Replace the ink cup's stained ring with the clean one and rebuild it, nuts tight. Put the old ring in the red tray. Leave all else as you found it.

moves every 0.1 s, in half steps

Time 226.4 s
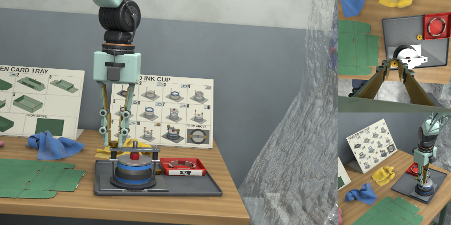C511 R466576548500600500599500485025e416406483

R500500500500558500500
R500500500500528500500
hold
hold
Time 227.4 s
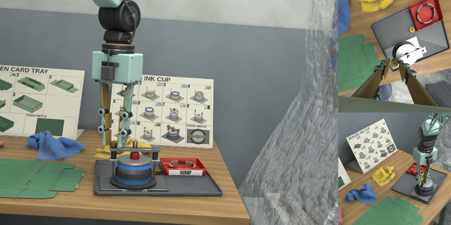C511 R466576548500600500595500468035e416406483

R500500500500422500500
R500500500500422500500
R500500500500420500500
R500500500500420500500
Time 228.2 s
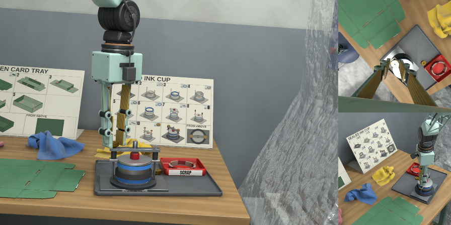C511 R466576548501600500562499578035e416406483

R500500500500422500500
R500500500500422500500
R500500500498422500500
R500500500498422500500
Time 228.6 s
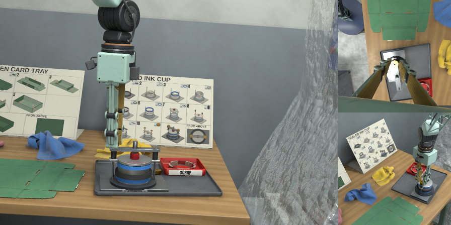C511 R466576548501600500514500599035e416406483

R500500500500422500500
R500500500500422500500
R500500500500422500500
R500500500500422500500
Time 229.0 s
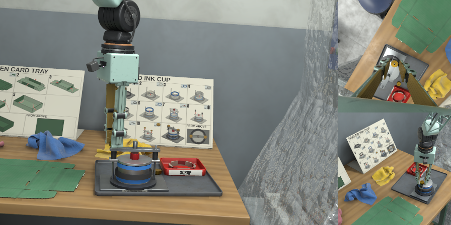C511 R466576548501600500448500586035e416406483

R500500500500422500500
R500500500498420500500
R500500500498422500500
R500500500500422500500
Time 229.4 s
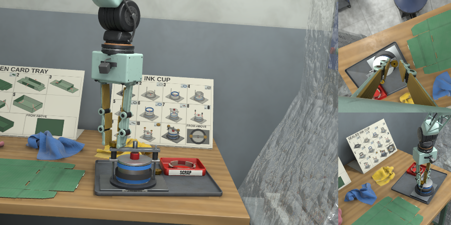C511 R466576548500600500412500547035e416406483

R500500500500422500500
R500500500500422500500
R500500500500422500500
R500500500500422500500
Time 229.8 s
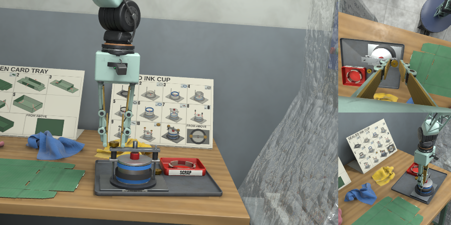C511 R466576548500600500401500488035e416406483

R500500500500422500500
R500500500500422500500
R500500500500422500500
R500500500500422498500
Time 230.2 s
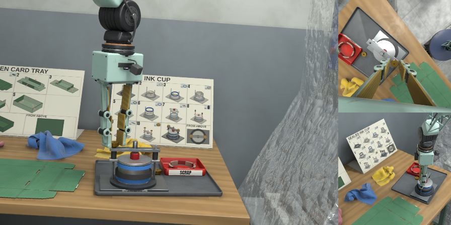C511 R466576548500600500425500434035e416406483

R500500500500422498500
R500500500500422500500
R500500500498422500500
R500500500498422500500
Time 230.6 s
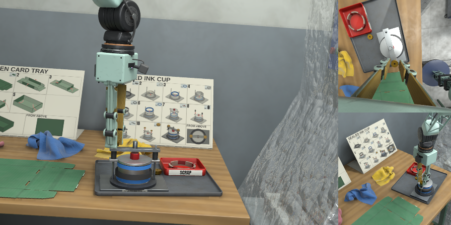C511 R466576548500600500484500401035e416406483

R500500500500420500500
R502500500500420500500
R500500500500422500500
R500500500500434500484
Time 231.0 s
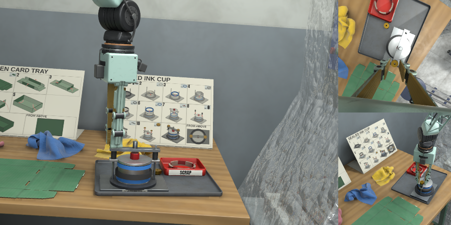C511 R466576548500600500537500407036e416406483

R500500500500464500500
R500500500500500500500
R500500500500542500500
R500500500500570500500
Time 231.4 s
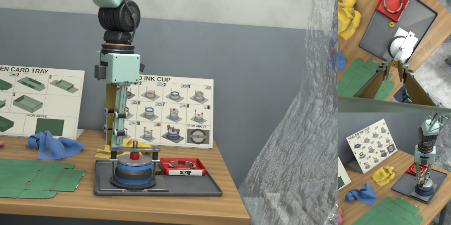C511 R466576548500600500546500411026e416406483

R500500500500580500492
R500500500500580500500
R500500500502578500500
R500500500502578500500
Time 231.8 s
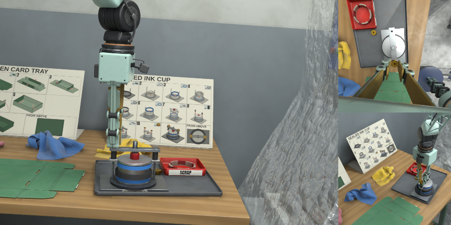C511 R466576548501600500486500401026e416406483

R500500500500578500500
R500500500500578500500
R500500500502580500500
R500500500502578500500
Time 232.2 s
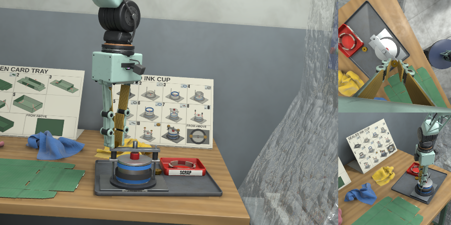C511 R466576548500600500432500427026e416406483

R500500500500578500500
R500500500500578500500
R500500500500578500500
R500500500502578500500
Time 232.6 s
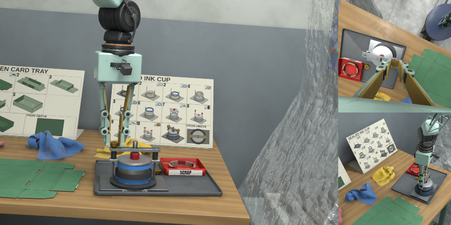C511 R466576548500600500402500479026e416406483

R500500500502578500500
R500500500500580500500
R500500500500580500500
R500500500500578500500
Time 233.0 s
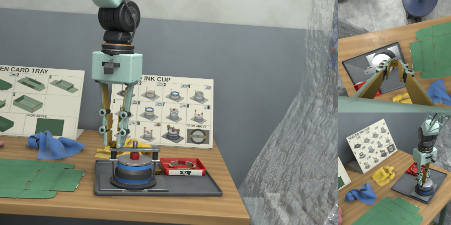C511 R466576548501600500405501532026e416406483

R500500500502578500500
R500500500500578500500
R500500500500578500500
R500500500502578500500
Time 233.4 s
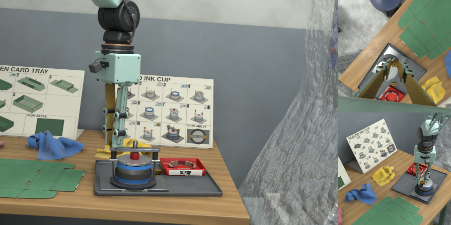C511 R466577548501600500446501584026e416406483

R500500500502578500500
R500500500502580500500
R500500500502580502500
R500500500502578502500
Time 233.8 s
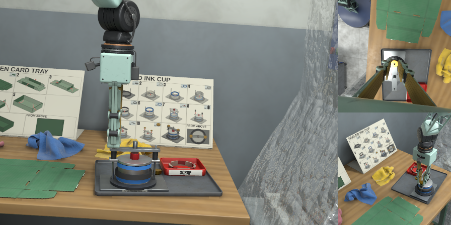C511 R466577548500600500505500600026e416406483

R500500500502578500500
R500500500500578498500
R500500500500578500500
R500500500502578500500
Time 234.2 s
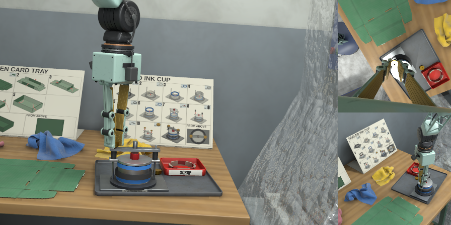C511 R466577548501600500554500584026e416407483

R500500500502578500500
R500500500500580500500
R500500500500578500500
R500500500500578500500
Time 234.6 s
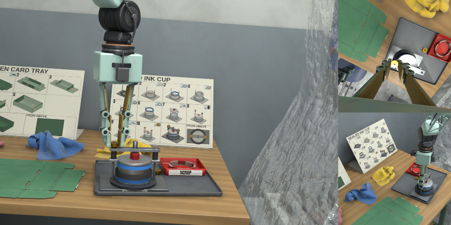C511 R466577548500600500595500530026e416406483

R500500500500578500500
R500500500500578500500
R500500500502578500510
R500500500502558500500
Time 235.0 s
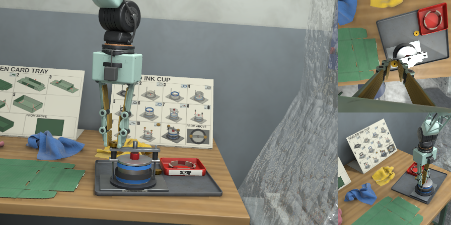C511 R466577548500600500596500470026e416406483

R500500500500528500500
hold
hold
R500500500500500500500
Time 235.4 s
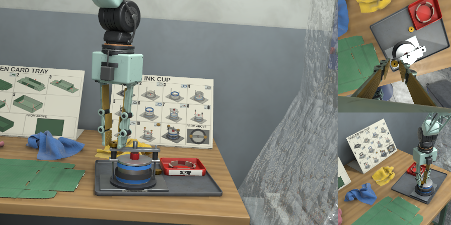C511 R466577548500600500591500458036e416406483

hold
hold
R500500500500464500500
R500500500500430500500
R500500500500420500500
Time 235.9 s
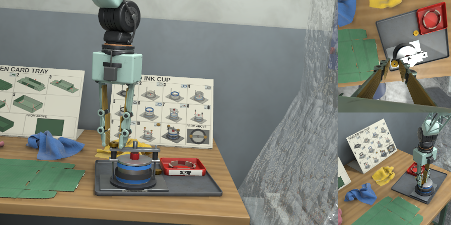C511 R466577548500600500599500484036e416406483

R500500500500420500500
R500500500500420500500
R500500500498420500500
R500500500498420500500
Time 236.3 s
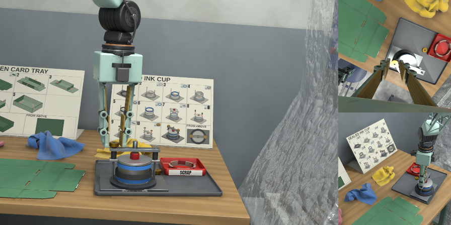C511 R466577548500600500590500544036e416407483

R500500500500420500500
R500500500500420500500
R500500500500420500500
R500500500500420500500
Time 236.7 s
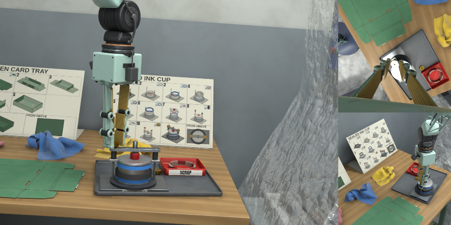C511 R466577548500600500554500584036e416407483

R500500498500420500500
R500500500500420500500
R500500500500420500500
R500500500500420500500
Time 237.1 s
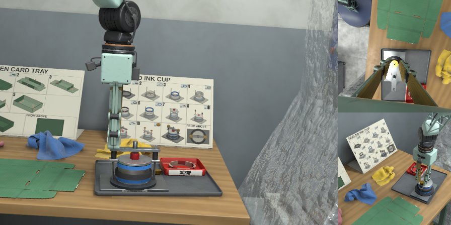C511 R466577548500600500487500599036e417406483

R500500500500420500500
R500500500500420500500
R500500500500420498500
R500500500500420498500
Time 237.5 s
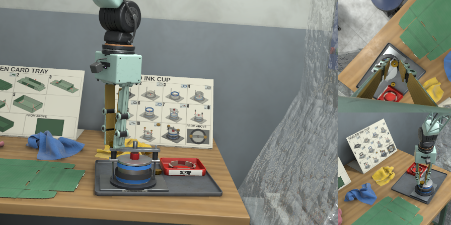C511 R466577548500600501432500573036e416406483

R498500500498420500500
R500500500498422500500
R500500500500420500500
R500500500500420500500
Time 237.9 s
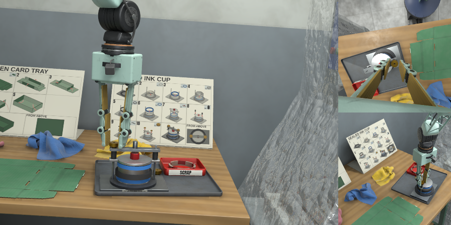C511 R466577548500600500402500520036e416406483

R500500500500420500500
R500500500500420500500
R500500500500420500500
R500500500500420500500
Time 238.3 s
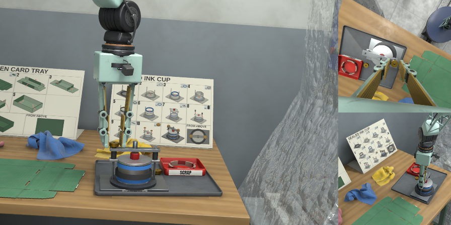C511 R466577548500600500406500466036e417406483

R500500500500420498500
R500500500500420498500
R500500500498420500500
R500500500498420500500
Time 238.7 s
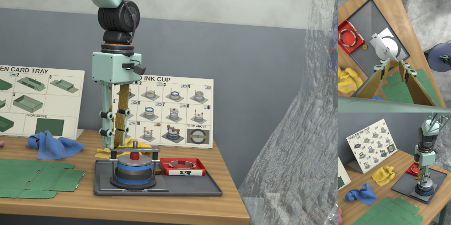C511 R466577548501600500450500413036e416406483

R500500500500420500500
R500500500500420500500
R500500500500436500484
R500500500500466500500
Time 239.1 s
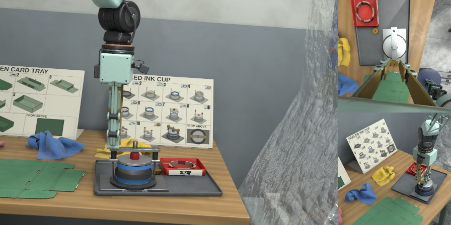C511 R466577548500600500505500400036e416406483

R500500500500506500500
R500500500500548500500
R500500500500574500500
R500500500500580500500
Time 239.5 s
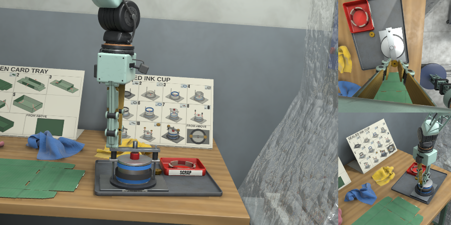C511 R466577548501600500478500402026e416406483

R500500500500580500491
R500500500502580500500
R500500500502582500500
R500500500502582500500
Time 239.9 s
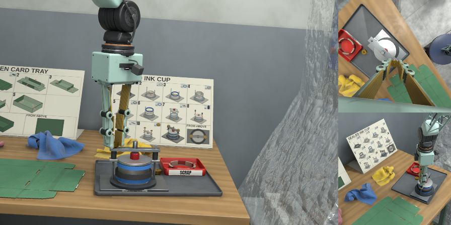C511 R466577548500600500425500434026e416406483

R500500500500580500500
R500500500500580500500
R500500500500580500500
R500500500500580500500
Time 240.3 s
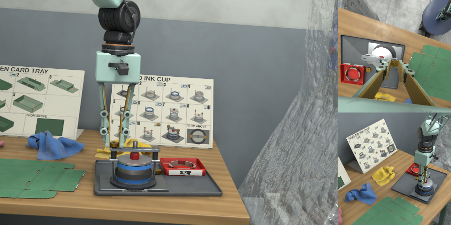C511 R466577548500600500400500490026e416407483

R500500500502580500500
R500500500502580500500
R500500500500580500500
R500500500500580502500
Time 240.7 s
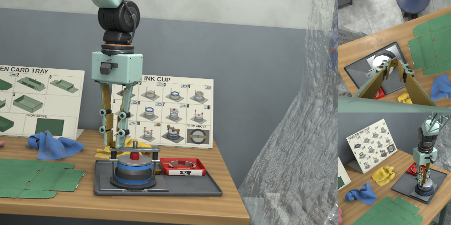C511 R466577548501600500413501550026e416406483

R500500500500580500500
R500502500502580500500
R500502500502580500500
R500500500500580500500
